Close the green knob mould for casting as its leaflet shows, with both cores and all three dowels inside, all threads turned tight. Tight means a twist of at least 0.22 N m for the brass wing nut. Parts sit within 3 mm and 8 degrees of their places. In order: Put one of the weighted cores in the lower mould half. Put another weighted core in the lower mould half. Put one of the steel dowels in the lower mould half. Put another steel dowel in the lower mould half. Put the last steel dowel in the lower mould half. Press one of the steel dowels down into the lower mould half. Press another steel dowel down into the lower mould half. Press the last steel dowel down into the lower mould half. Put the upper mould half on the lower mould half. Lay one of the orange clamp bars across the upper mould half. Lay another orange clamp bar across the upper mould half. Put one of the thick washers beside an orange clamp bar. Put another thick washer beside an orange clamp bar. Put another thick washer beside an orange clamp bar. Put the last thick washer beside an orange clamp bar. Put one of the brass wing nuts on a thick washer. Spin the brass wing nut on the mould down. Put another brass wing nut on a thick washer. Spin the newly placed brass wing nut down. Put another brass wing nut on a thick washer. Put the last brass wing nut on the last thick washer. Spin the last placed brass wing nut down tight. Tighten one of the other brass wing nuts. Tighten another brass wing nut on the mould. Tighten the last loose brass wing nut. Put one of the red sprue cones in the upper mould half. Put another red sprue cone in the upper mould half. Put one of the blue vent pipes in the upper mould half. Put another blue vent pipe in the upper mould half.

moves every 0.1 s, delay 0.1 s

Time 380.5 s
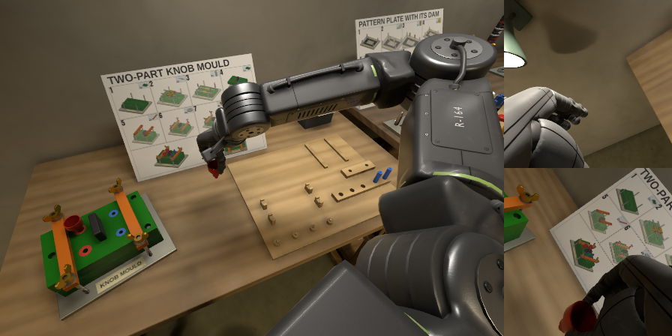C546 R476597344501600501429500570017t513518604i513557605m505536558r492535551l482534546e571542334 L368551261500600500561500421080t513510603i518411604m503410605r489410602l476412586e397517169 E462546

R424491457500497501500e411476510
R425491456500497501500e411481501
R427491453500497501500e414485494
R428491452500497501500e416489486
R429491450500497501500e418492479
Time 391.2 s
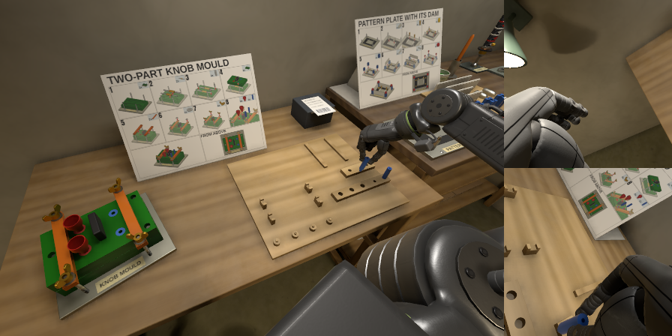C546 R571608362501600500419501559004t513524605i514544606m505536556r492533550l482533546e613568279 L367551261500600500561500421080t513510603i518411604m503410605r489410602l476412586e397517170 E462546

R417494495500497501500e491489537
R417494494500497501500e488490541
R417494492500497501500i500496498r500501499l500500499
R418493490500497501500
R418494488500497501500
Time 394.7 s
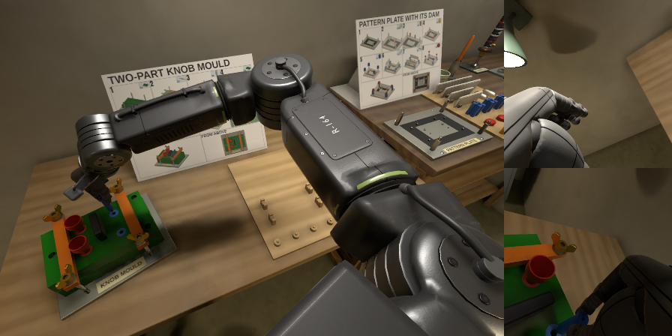C546 R419607329500600498408501540004t514524604i514545606m505537555r491535549l482534544e514550338 L368551261500600500561500421080t513510603i518411604m503410605r489410602l476412586e398518169 E462546

R502507500
R502507500
R502507500
R501507500
R501505500
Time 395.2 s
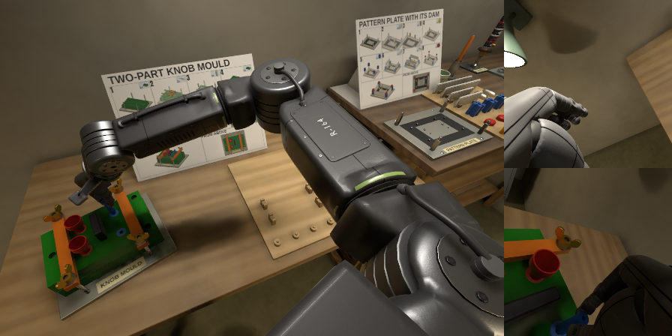C546 R419610329500600498408501540004t514525604i514545606m505537555r491535549l482534544e514552338 L368551261500600500561500421080t513510603i518411604m503410605r489410602l476412586e398518169 E462546

hold
hold
hold
Rt500506499i500497499
Rt500502500i500499500
Rt500499500i500501500
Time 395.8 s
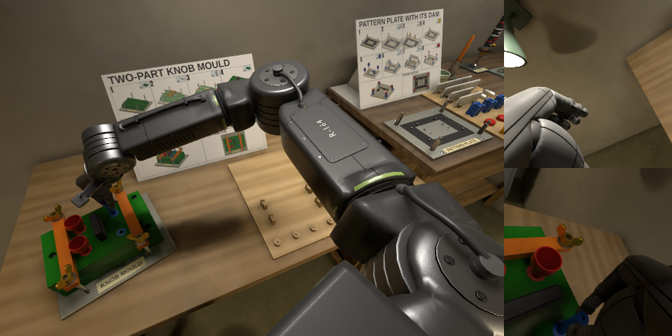C546 R419611329500600498408501540004t514524605i514545606m505537555r491535549l482534544e513552338 L368551261500600500561500421080t513510603i518411604m503410605r489410602l476412586e398518169 E462546

Rt500499500i500502501
R501496499t500498499i500502500
R502491499i499503500
R503474500t500495500i499508500m500500502r500500501l500500501
R507459503t500490500i499515499r500499504e509478501
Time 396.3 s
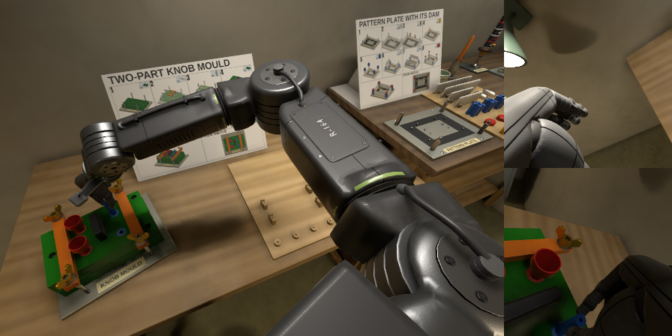C546 R419610329500600498408501540008t514522604i514547606m505537555r491535549l482534544e514552338 L368551261500600500561500421080t513510603i518411604m503410605r489410602l476412586e398518169 E462546

R527456511t499489500i499516499m500498504l501498503e528476506
R549465519t499494500i499510499m500499504r500499504l501498503e550480510
R569482527t500499500i500504500m500500505r500500502e569492512
R577494531500500500500t500502500r500500502e578500509
R580503532t500503500l500500501e580506503
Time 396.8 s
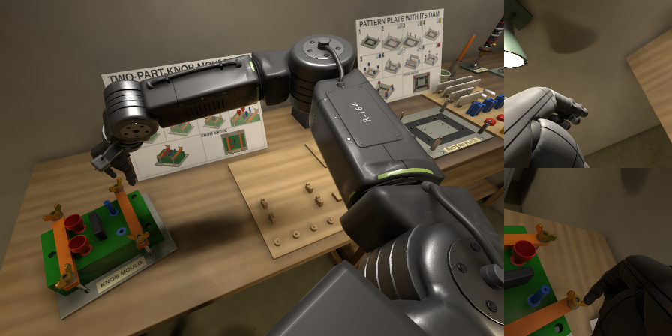C546 R435595336499600499408500540025t513512604i513563605m505536561r492534554l482532548e528544341 L368551261500600500561500421080t513510603i518411604m503410605r489410602l476412586e398517169 E462546

R581505531e582509496
R582506528r500500501l500500501e582511488
R583506526e581513481
R583507524l500501501e578515474
R583506523e575515467
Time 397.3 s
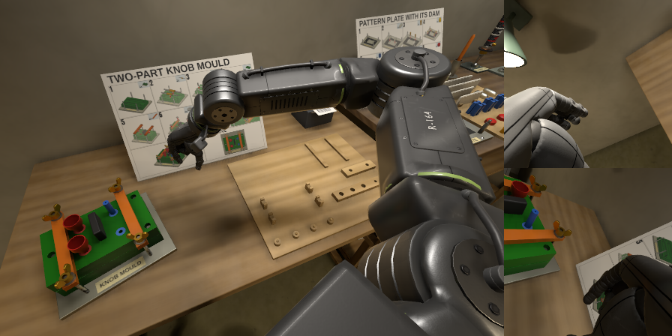C546 R468597348499600499408500540023t513515604i513563605m505537562r492534555l482532549e562547339 L368550261500600500561500421080t513510603i518411604m503410605r489410602l476412586e398517169 E462546

R583507522
R584506521
R584506519
R585506517
R585507515501499499500
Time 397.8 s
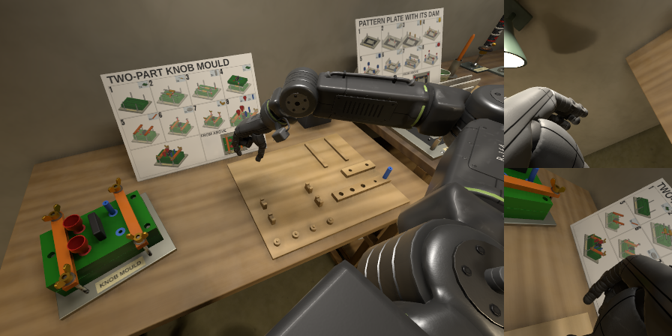C546 R502600357499600499408500540023t513515604i513563605m505537562r492534556l482533550e591555322 L367550261500600500561500421080t513510603i518411604m503410605r489410602l476412586e397517169 E462546

R586506514
R586506513
R586506512e525515454
R586506510e519515459
R586506508e515514463
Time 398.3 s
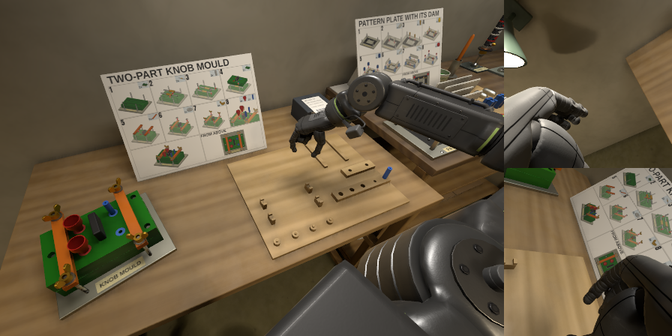C546 R538603362499600500408499539023t513515604i513563605m505537562r492534556l482533550e607561301 L367551261500600500561500421080t513510603i518411604m503410605r489410602l476412586e397517169 E462546

R587507505e512511466
R587506504e509505473
R587506502e508491478
R585507501e506481486
R580509501e504477493
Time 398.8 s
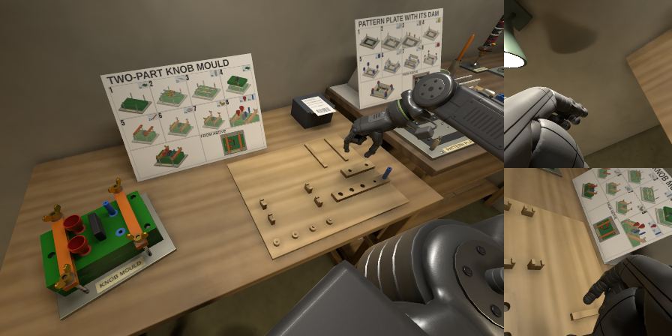C546 R573605365499600499408499539023t513515604i513563605m505537562r492534556l482533550e612565287 L367551261500600500561500421080t513510603i518411604m503410605r489410602l476412586e397517170 E462546

R570513501e502480499
R553519501501500499500
R535522500
R519517500
hold
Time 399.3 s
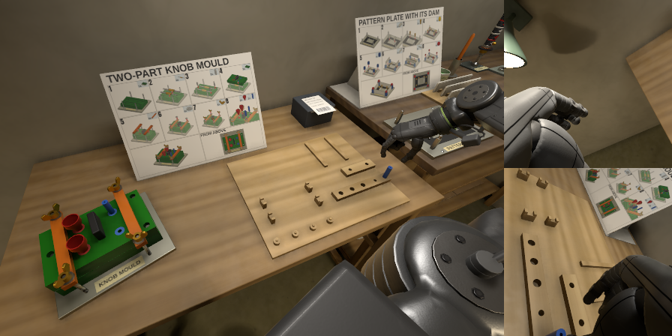C546 R597611365499600500408499539023t513515604i513563605m505537562r492534556l482533550e613558286 L367550261500600500561500421080t513510603i518411604m503410605r489410602l476412586e397517170 E462546

hold
hold
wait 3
R499500498
hold
hold
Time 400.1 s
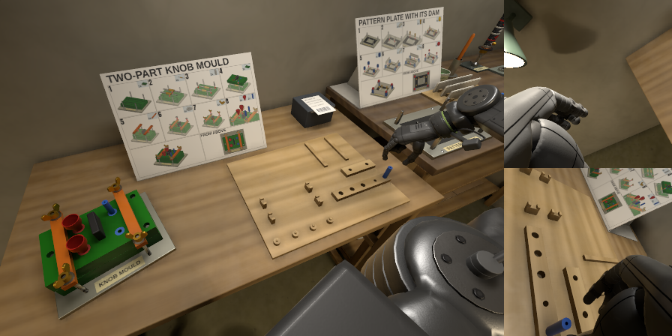C546 R598613365500600500408500539023t513515604i513563605m505537562r492534556l482533550e613558286 L367550261500600500561500421080t513510603i518411604m503410605r489410602l476412586e397517170 E462546

hold
R500508499t500502500i500497500
R499516500500500499500t500505500i500495500
R499521500i500495500
R500519500t500504500i500495500
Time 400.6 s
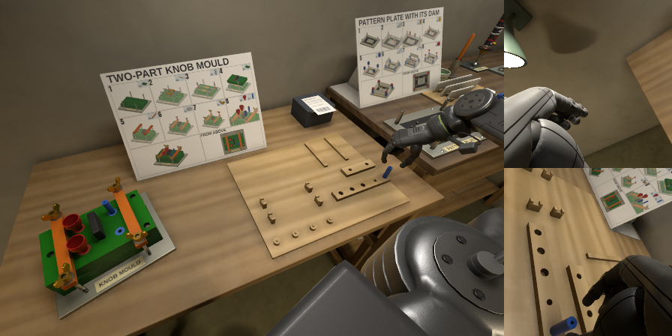C546 R598616365500600500408500539018t513517604i513560605m505537562r492534556l482533550e613559287 L367550261500600500561500421080t513510603i518411604m503410605r489410602l476412586e397517170 E462546

R500515499t500504500i500495500
R500510499i500495500
R500505499500499500500t499504500i500495500
R500502499t499504500i500494500
Rt500504500i501494500
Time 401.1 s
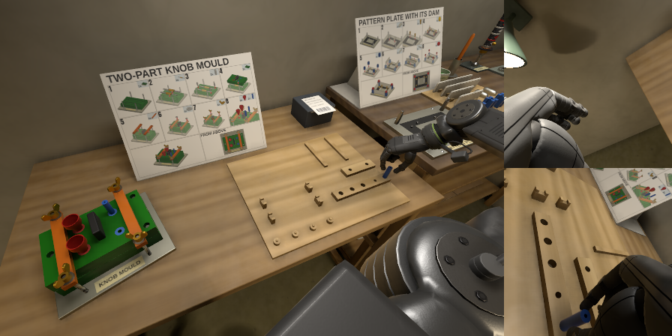C546 R598622365500600500408500538009t513523604i513553606m506537562r492534556l482533550e612560288 L367550261500600500561500421080t513510603i518411604m503410605r489410602l476412586e397517170 E462546

Rt500504500i501494500
Rt500504500i501494500
Rt500501500i500496500
Rt501505498i501494497m500500499r500500499
Rt501507498i501492497m500500497r500500497l501500498
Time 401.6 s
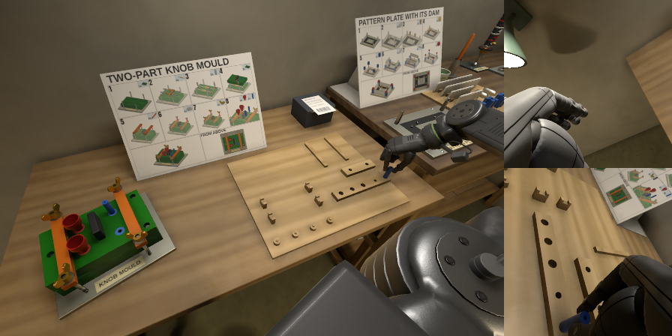C546 R598622365500600500408500538004t513526605i514548607m505537562r492534556l482533550e612560288 L367550261500600500561500421080t513510603i518411604m503410605r489410602l476412586e397517170 E462546

R500491499t501510498i501492497
R499475499m500500497
R487462499501499500500i501491497m500500497r500500498l500500498
R465458499501498500500t500508498r500500498
R442464500500497500500
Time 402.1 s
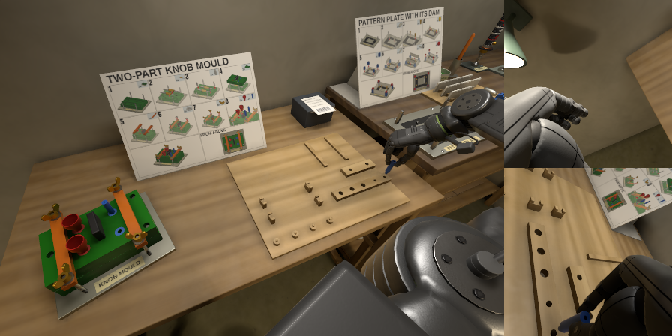C546 R596614365500600500407500538003t513527605i513547606m506537557r492534552l482533547e612559287 L367550261500600500561500421080t513510603i518411604m503410605r489410602l476412586e397517170 E462546

R426476500500497500500i502490497m500500498r500501498l500501498
R419486500500497500500
R416492499500497501500
R415494497500497501500
R414494494500497501500t501508498r500501499
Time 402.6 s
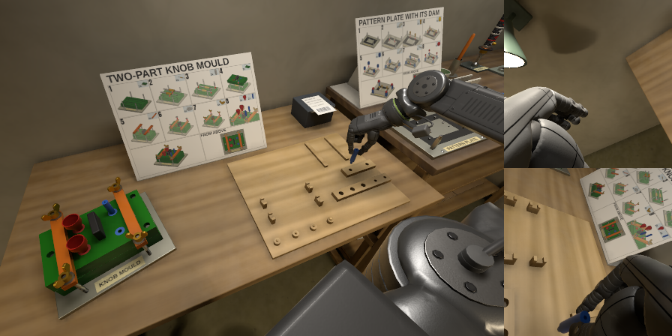C546 R569606366501600500406501534002t512527605i514547606m506537555r492534550l482534545e612555290 L367550261500600500561500421080t513510603i518411604m503410605r489410602l476412586e397517170 E462546

R414494491500497501500
R414494488500497501500
R415494486500497501500
R416494484500497501500
R417494481500496501500
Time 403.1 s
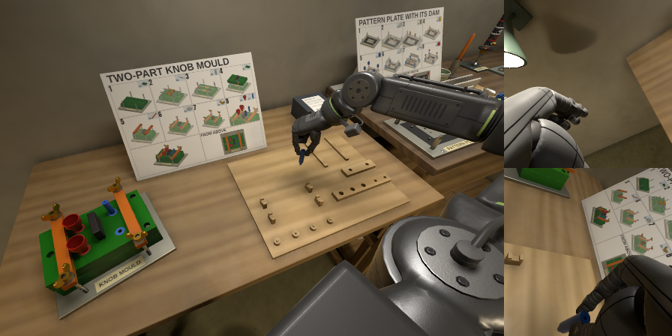C546 R529603362502600500405501530003t512527605i514547606m506537555r492535549l482534545e605554304 L367550261500600500561500421080t513510603i518411604m503410605r489410602l476412586e397517170 E462546

R417494478
R418493475500497501500e458504547
R419493472501497501500e452501545 Le499498500
R421493469501497501500t503508498i501491497
R422494467501497501500
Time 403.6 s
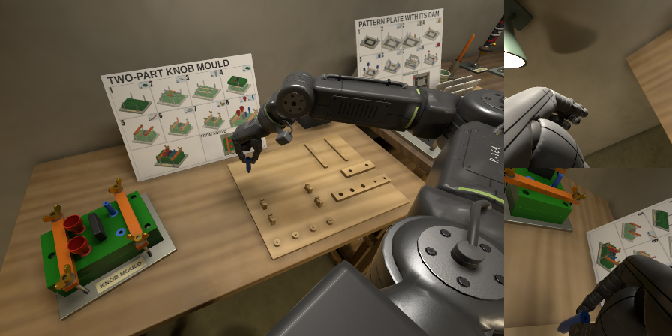C546 R495602353501600500403501525003t512527605i514547606m506537555r492535549l482534545e590557323 L367551261500600500561500421080t513510603i518411604m503410605r489410602l476412586e397517169 E462546

R423493465500497501500
R423493463500497501500
R425493460500497501500e426497528
R427494457500497501500t500508498e423495522
R429494454500497501500
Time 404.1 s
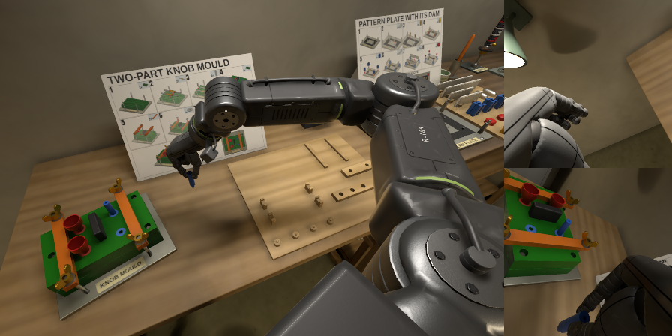C546 R463599338501600500402501521003t514526605i514547606m506537555r492535549l482534545e563557339 L368551261500600500561500421080t513510603i518411604m503410605r489410602l476412586e397517169 E462546

R430494452500497501500
R434498454500497500500
R439504457500497500500
R452513466501497501500e444504493
R470522478501497501500e463509493
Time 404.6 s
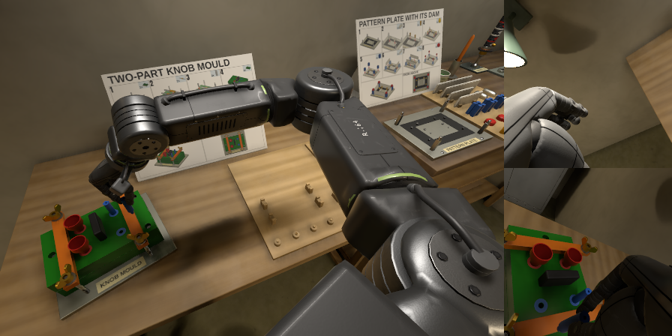C546 R437598321501600499402501517003t513527605i514547606m506537555r492535549l482534545e531556342 L368551261500600500561500421080t513510603i518411604m503410605r489410602l476412586e398517169 E462546

R486522490
R496515497
hold
R501502500
hold
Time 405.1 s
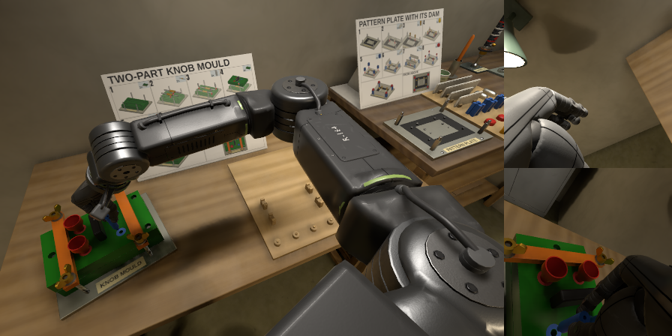C546 R428605316501600500401501515003t513527605i514547606m506537555r492535549l482534545e521559341 L368551261500600500561500421080t513510603i518411604m503410605r489410602l476412586e398517169 E462546

hold
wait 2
R502499500
R503499501
hold
hold
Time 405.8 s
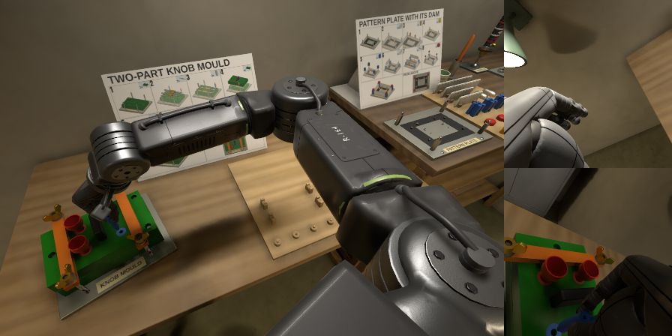C546 R429605316501600500401501515003t513527605i514547606m506537555r492535549l482534545e522559341 L368551261500600500561500421080t513510603i518411604m503410605r489410602l476412586e398518169 E462546

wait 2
R501500500
R501502500
R501504500499500500500
R501505500
R501506499
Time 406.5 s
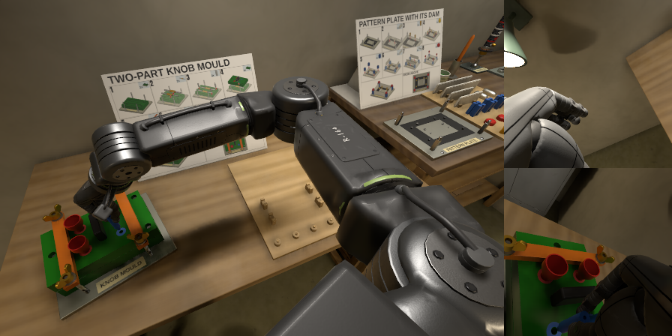C546 R429606316501600500401501515003t513527605i514547606m506537555r492535549l482534545e522559341 L368551261500600500561500421080t513510603i518411604m503410605r489410602l476412586e398518169 E462546

R501507499
R502507499
R502507500
R502507500
R501507500
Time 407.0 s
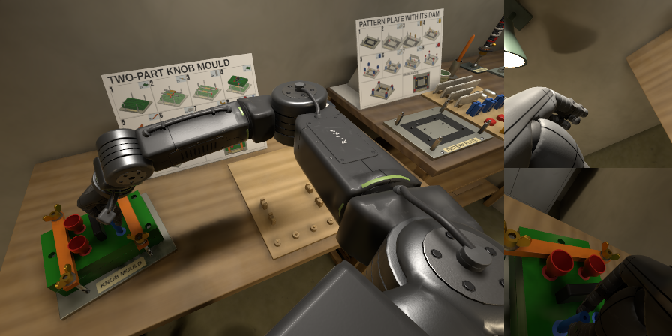C546 R429609316501600499401501515003t513527605i514547606m506537555r492535549l482534545e522561341 L368551261500600500561500421080t513510603i518411604m503410605r489410602l476412586e398518169 E462546

R501506500
hold
hold
hold
Rt500505498i501495498
Rt500501500i500499500
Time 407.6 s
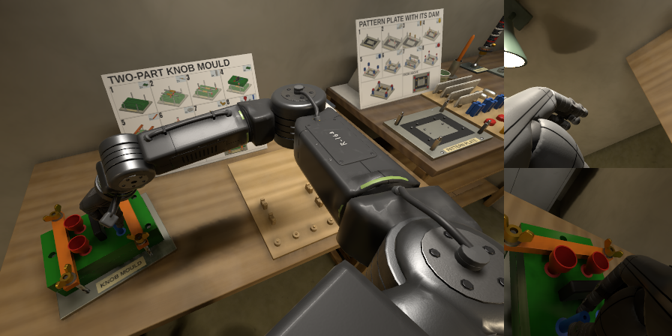C546 R429611316501600500401501515003t513527605i514547606m506537555r492535549l482534545e522563341 L368551261500600500561500421080t513510603i518411604m503410605r489410602l476412586e398518169 E462546

Rt500499500i500501500
R501499500t500498500i500501500
R501496500t500498500i500502500
R501491500t500497500i499503500
R502476500500502500500t500494500i499509499m500500502r500500502l500500501
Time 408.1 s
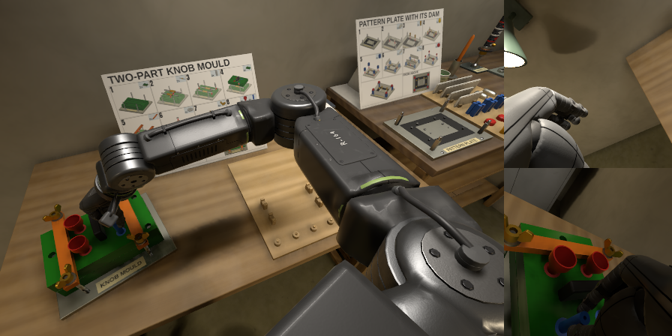C546 R429610316501600499401501515006t513524605i514549606m506537555r492535549l482534545e522562341 L368551261500600500561500421080t513510603i518411604m503410605r489410602l476412586e398518169 E462546

R505461501500506500500t500490500i499513499m500501503l500499503
R514450505501513500500t500486499i500516499m500500503l500499503
R527449510501519500500t500484500i500517500m500501503r500500502l500499503e520467504
R541457516501523500500t500486500i500514500m500499504e533460504
R552467521500525500500t500493500r500500502e544457502
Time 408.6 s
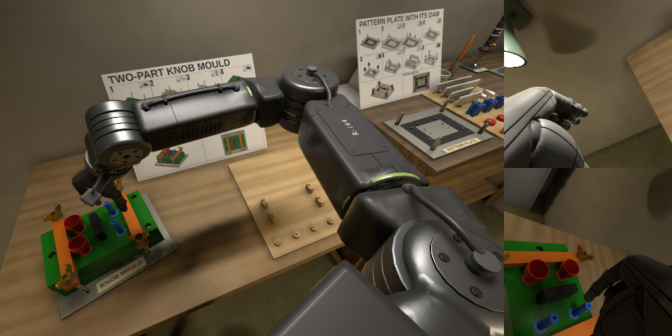C546 R434594318501600500404500530034t513507605i513570606m506537559r492535552l482533548e525555341 L368551261500600500561500421080t513510603i518411604m503410605r489410602l476412586e398517169 E462546

R559476524500526500500t500498500l501500501e552460499
R562481525500526500500m500500501r500500502l501500501e554461494
R563484526500526500500e556462489
R562484525500526499500l500500501e555466486
R560485524499526499500r500499501e552468482
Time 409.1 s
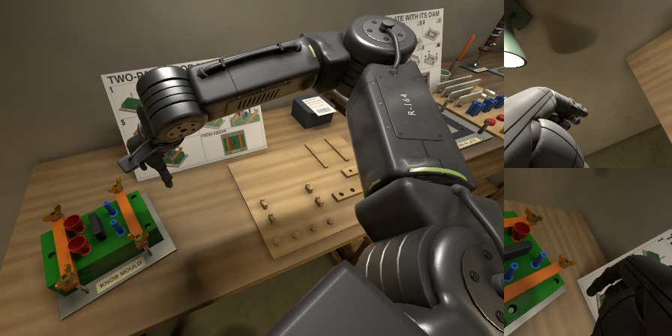C546 R457585328499600500421499562041t513502605i513575605m506536562r492535554l482533550e545538340 L368551261500600500561500421080t513510603i518411604m503410605r489410602l476412586e398518169 E462546

R556486522500526499500e546472480
R548488519500526499500e534473480
R538490515500525499500e523477483
R524493510500518499500e511483489
Re504490494
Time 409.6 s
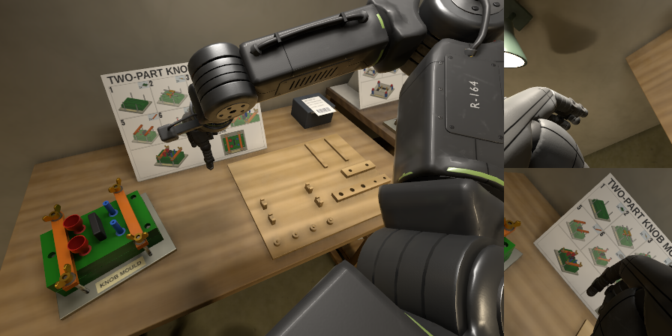C546 R477579336500600500449500586041t513502605i513575605m506536562r492534555l482533550e563526333 L368551261500600500561500421080t513510603i518411604m503410605r489410602l476412586e397517169 E462546

hold
R502500500
hold
hold
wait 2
R500500499
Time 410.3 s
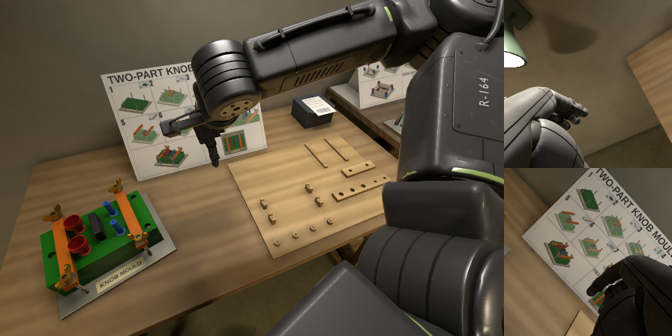C546 R479579337500600500453500588041t513502605i513575605m506536562r492534555l482533550e565524331 L368551261500600500561500421080t513510603i518411604m503410605r489410602l476412586e397517169 E462546

hold
hold
hold
hold
hold
hold
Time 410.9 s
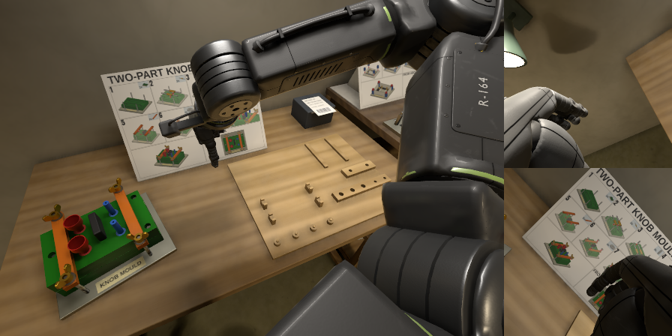C546 R479579337501600500453500589041t513502605i513575605m506536562r492534555l482533550e564524331 L368551261500600500561500421080t513510603i518411604m503410605r489410602l476412586e397517169 E462546

hold
hold
hold
hold
hold
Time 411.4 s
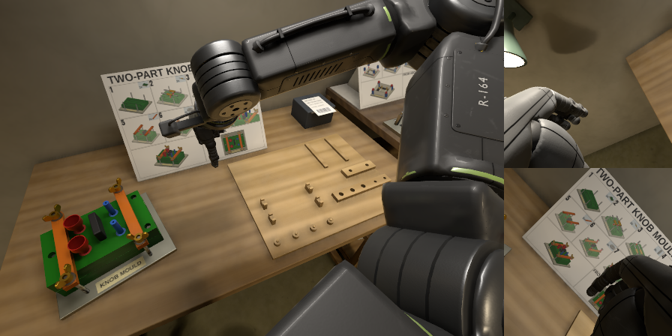C546 R479579337501600500453500588041t513502605i513575605m506536562r492534555l482533550e564524331 L368551261500600500561500421080t513510603i518411604m503410605r489410602l476412586e397517169 E462546

done
